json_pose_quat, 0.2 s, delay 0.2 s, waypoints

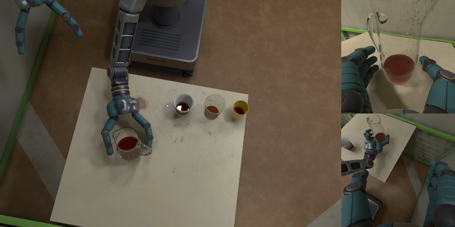R 756 -370 345, 60 31 -74, 46 -89 -1, 202, tips 0 -119 232, 37 116 235, 0 116 235, -37 116 235. L 1074 13 63, 91 34 -22, 35 -94 -1, 147, tips 0 89 232, 37 -87 235, 0 -87 235, -37 -86 235. Camera 1476 202 1701, -34 -2 -94, -17 98 4
{"right": {"position": [0.756, -0.370, 0.345], "rotation": [0.088, -0.906, -0.220, -0.351], "gripper": 0.202, "thumb": [0.000, -0.119, 0.232], "index": [0.037, 0.116, 0.235], "middle": [0.000, 0.116, 0.235], "ring": [-0.037, 0.116, 0.235]}, "left": {"position": [1.074, 0.013, 0.063], "rotation": [0.115, -0.770, -0.136, -0.613], "gripper": 0.147, "thumb": [0.000, 0.089, 0.232], "index": [0.037, -0.087, 0.235], "middle": [0.000, -0.087, 0.235], "ring": [-0.037, -0.086, 0.235]}}

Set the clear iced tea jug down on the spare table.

{"right": {"rotation": [0.088, -0.905, -0.223, -0.350]}, "left": {"position": [1.022, -0.007, 0.116], "rotation": [0.121, -0.768, -0.135, -0.615], "gripper": 0.148, "ring": [-0.037, -0.087, 0.235]}}
